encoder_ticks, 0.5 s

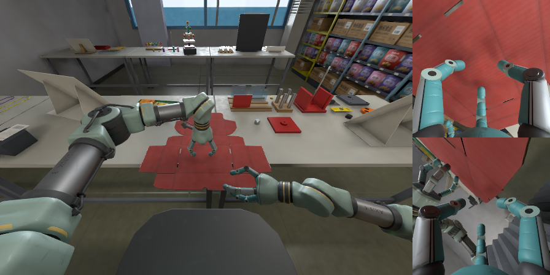R joints 36 67 -64 142 -136 26 74, 355 -92 51, 36 85 -39, -92 26 -28, 64, tips 0 -40 146, 35 20 146, -34 20 146. L joints 87 13 -90 84 -130 107 37, 540 16 29, 7 1 -100, 100 0 7, 68, tips 0 42 147, 36 -21 146, -36 -21 146. Torso joints 245. Base. Head 0 42. Camera 108 -2 506, 73 0 -68, 0 -100 0
2456,2814,1319,3663,503,2345,2887,64,0,-40,146,35,20,146,-34,20,146,3042,2196,1023,3006,567,3261,2473,68,0,42,147,36,-21,146,-36,-21,146,245,0,0,2048,2048,2532

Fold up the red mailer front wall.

2470,2745,1300,3603,491,2365,2870,65,0,-40,146,35,20,147,-35,20,147,3010,2199,1017,3009,552,3233,2485,68,0,42,146,36,-21,146,-36,-21,146,244,0,0,2048,2048,2532
